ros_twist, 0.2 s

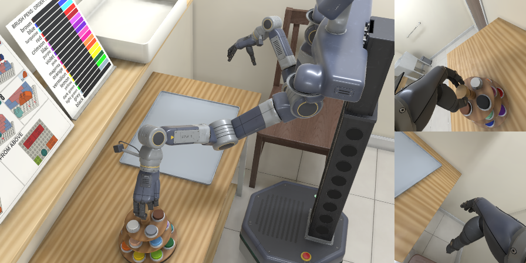R 402 -341 118, 0 0 -100, 100 0 0, 96, tips 15 -12 123, 21 106 124, 4 106 125, -13 107 122, -28 104 102. L 485 616 186, 0 0 -100, 16 -99 0, 31, tips 15 -24 124, 24 -69 125, 6 -70 125, -10 -40 59, -21 -40 53. Base. Camera 63 1384 1357, 22 -68 -70, -95 -31 0

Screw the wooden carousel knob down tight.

right_twist: {linear: {x: 0.000, y: 0.000, z: 0.000}, angular: {x: 0.00, y: 0.00, z: 0.00}}
right_gripper: {position: 0.096}
right_thumb: {thumb_x: 0.000, thumb_y: 0.000, thumb_z: 0.000}
right_index: {index_x: 0.000, index_y: 0.000, index_z: 0.000}
right_middle: {middle_x: 0.000, middle_y: 0.000, middle_z: 0.000}
right_ring: {ring_x: 0.000, ring_y: 0.000, ring_z: 0.000}
right_little: {little_x: 0.000, little_y: 0.000, little_z: 0.000}
left_twist: {linear: {x: -0.005, y: 0.002, z: 0.000}, angular: {x: -0.01, y: 0.00, z: -1.91}}
left_gripper: {position: 0.016}
left_thumb: {thumb_x: 0.000, thumb_y: 0.000, thumb_z: 0.000}
left_index: {index_x: 0.000, index_y: 0.000, index_z: 0.000}
left_middle: {middle_x: 0.000, middle_y: 0.000, middle_z: 0.000}
left_ring: {ring_x: 0.000, ring_y: 0.000, ring_z: 0.000}
left_little: {little_x: -0.002, little_y: -0.004, little_z: -0.006}
cmd_vel: {linear: {x: 0.000, y: 0.000}, angular: {z: 0.00}}
